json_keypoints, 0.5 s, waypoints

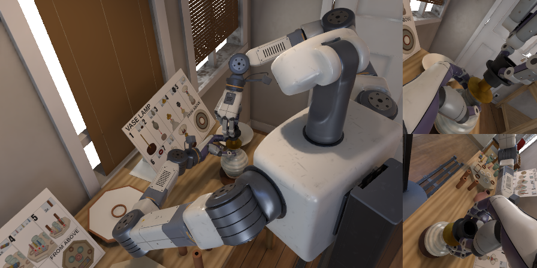R 449 -97 250, 1 -1 -100, -44 90 -1, 31, tips 14 23 124, 24 70 125, 6 69 125, -10 40 59, -21 40 53. L 453 -93 157, -60 -73 -32, -77 63 0, 36, tips 15 -20 124, 24 -69 125, 7 -73 126, -10 -42 56, -22 -42 51. Base. Camera -247 485 1066, 62 -40 -67, -61 -79 -9
{"right": {"points": [448.6, -95.7, 369.9, 460.5, -119.3, 250.1, 438.1, -73.7, 249.6], "thumb": [13.9, 23.5, 124.1], "index": [23.9, 69.5, 125.1], "middle": [6.3, 69.1, 124.7], "ring": [-9.6, 40.5, 58.7], "little": [-21.3, 40.0, 53.3]}, "left": {"points": [525.0, -5.2, 195.1, 431.4, -75.7, 157.1, 474.5, -111.0, 157.3], "thumb": [14.6, -20.4, 124.2], "index": [24.0, -69.4, 125.5], "middle": [6.7, -72.8, 125.5], "ring": [-9.8, -42.5, 55.9], "little": [-22.1, -41.9, 50.5]}, "base": [0.0, 0.0, 0.000]}

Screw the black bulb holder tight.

{"right": {"points": [448.0, -95.1, 369.0, 442.2, -111.4, 248.9, 455.1, -77.9, 249.1], "thumb": [17.4, 47.4, 117.1], "index": [22.5, 59.2, 122.8], "middle": [5.9, 58.6, 121.4], "ring": [-10.6, 42.0, 55.8], "little": [-21.4, 41.5, 50.8]}, "left": {"points": [525.1, -5.1, 194.7, 437.1, -80.4, 157.0, 468.7, -106.2, 157.0], "thumb": [17.2, -46.2, 117.4], "index": [21.8, -56.8, 122.7], "middle": [5.7, -59.5, 121.5], "ring": [-10.0, -41.9, 56.3], "little": [-21.5, -41.0, 51.0]}}
